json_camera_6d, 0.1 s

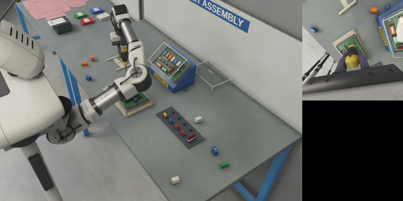R -133 -231 1495, 3 74 67, 97 -19 17, 31. Base. Camera 1044, -1 -73 -68
{"arm": {"position": [-0.133, -0.231, 1.495], "rotation": [-0.254, -0.645, 0.721, 0.967, -0.191, 0.170], "gripper": 0.031}, "base": [0.000, 0.000, 0.000]}

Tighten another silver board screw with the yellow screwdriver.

{"arm": {"position": [-0.131, -0.232, 1.495], "rotation": [-0.703, -0.464, 0.538, 0.710, -0.484, 0.511], "gripper": 0.022}, "base": [0.000, 0.000, 0.000]}
